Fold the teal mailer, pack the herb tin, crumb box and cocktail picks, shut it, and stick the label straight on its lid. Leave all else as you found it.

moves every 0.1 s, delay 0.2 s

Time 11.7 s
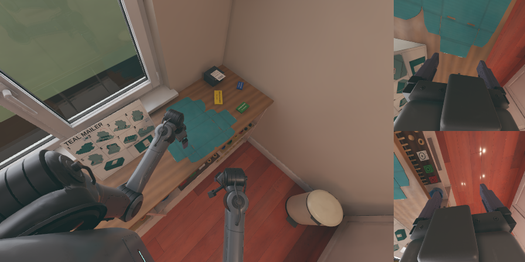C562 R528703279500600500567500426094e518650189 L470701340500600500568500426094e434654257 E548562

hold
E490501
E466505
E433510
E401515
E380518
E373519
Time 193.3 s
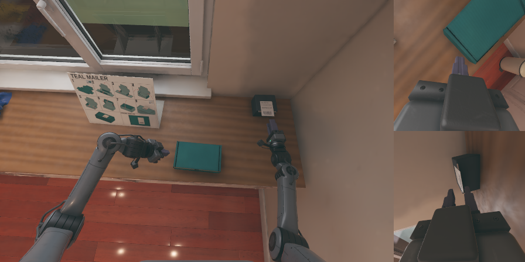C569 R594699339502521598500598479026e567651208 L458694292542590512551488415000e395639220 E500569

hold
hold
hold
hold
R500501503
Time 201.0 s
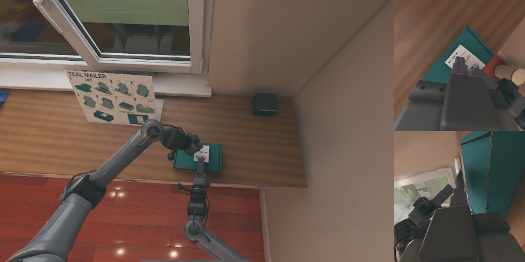C569 R500693286508520598499598480000e552648182 L501689299549586511545485412000e410635245 E500569

R500508497 L500512499
R500507498 L500512500
R500506498 L500511500
R500505499 L500511500
L500510500
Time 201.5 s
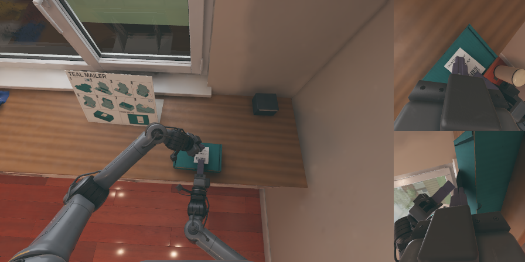C569 R500697284507521598499598479000e551648182 L501695299549586510545485412000e411636243 E500569

L500509500
R500500500 L500508500
R500500499500500500513 L500507500
R500499499
R499498497
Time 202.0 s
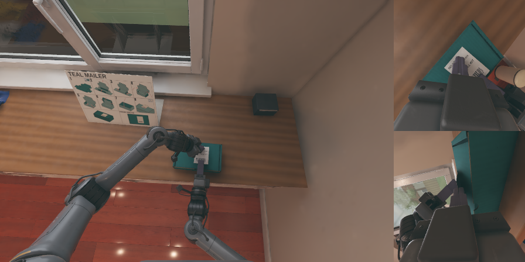C569 R500698284507521598499598479000e550648182 L502700299549586510545485412000e411637242 E500569

R498499487
R498500476
R502502468e506496484
R509505470e510496485
R517512483e511498491
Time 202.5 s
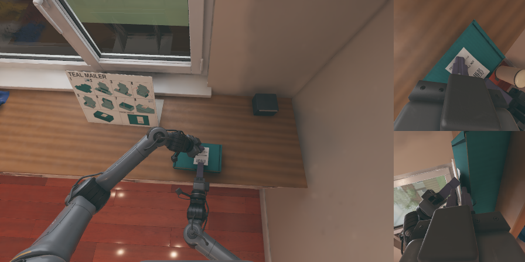C569 R500698277507521598499598479013e552647177 L501701300549586511545485412000e411637242 E500569

R522516496e511500499
R516511505
R506504508 L500501499
R501501506 L499501494
R500500502 L499500488
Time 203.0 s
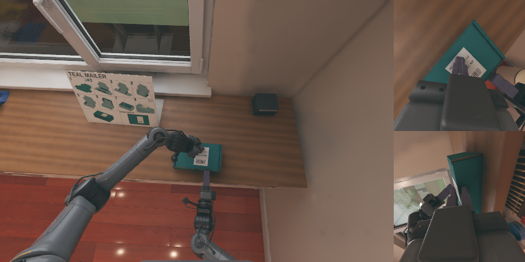C569 R508703272507520598499598480013e556647176 L501701300549586511545485412000e411637242 E500569

L499501483
L498501482
L498500481
L498500481
L498500482
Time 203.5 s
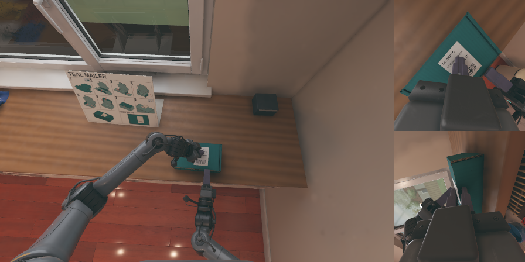C569 R508703273507521598499598479013e556647176 L501701292549586511545485412000e408638237 E500569

L498500485
L499500488
L500499491
L500496495
R500499499 L499491499
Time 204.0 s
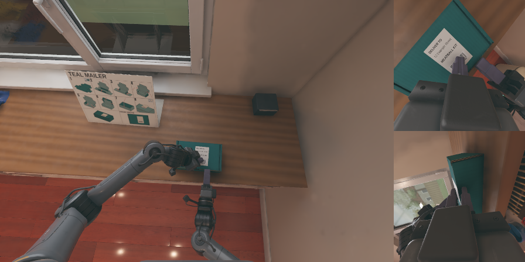C569 R508703274507521598499598479013e556647176 L500701284549586511545485412000e404640232 E500569

R503498496 L496489503
R508496492500500500537 L492489506500500499540
R516491487 L485485509500500498540
R524487484 L476480512501500498540
R532485486 L466480514501500497540
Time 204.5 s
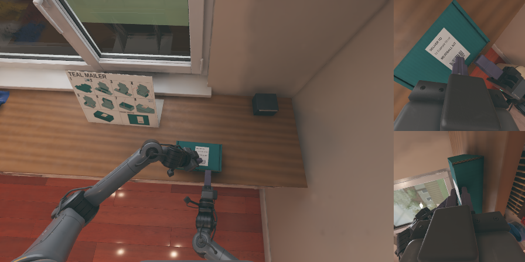C569 R510702271507521598499598479013e561646173 L497696284550586511545485412000e401638233 E500569

R537484490e539490489 L459483515500500496540
R540483493e541489492 L456485515500500495529
R540483494e539486492 L456485515501500495500
R539485494e536484493 L457486514501500496500
R535485495e533484495 L460487513501500496500
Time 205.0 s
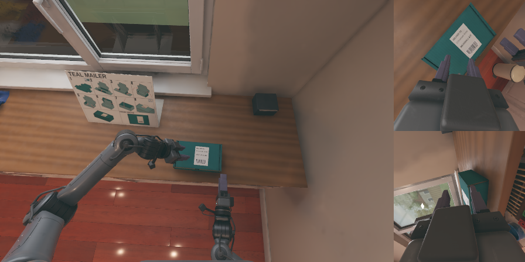C569 R530693265507521598499598479050e582639166 L476685292556582512544483412050e385629229 E500569

R527489496e524488497 L470491510
R517493497 L481494506500500498500
R508497499 L491497503
R502499500
hold
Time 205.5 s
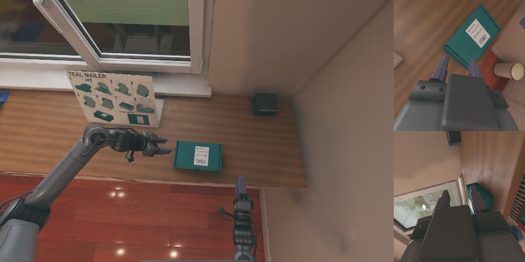C569 R545687263507521598499598479050e594633165 L460680297560579513543482412050e377623227 E500569

hold
hold
hold
hold
hold
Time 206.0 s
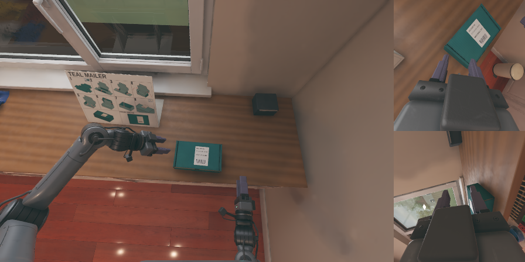C569 R545687263507521598499598480050e594633165 L460680297560579513543482412050e377623227 E500569

hold
hold
hold
hold
hold
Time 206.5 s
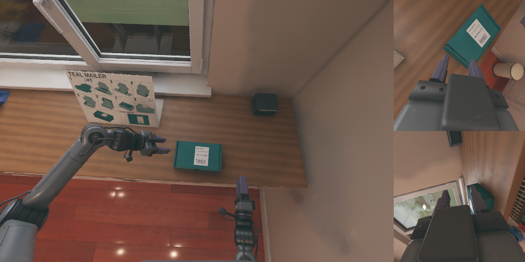C569 R545687263507520598499598480050e594633165 L460680297560579513543482412050e377623227 E500569

done
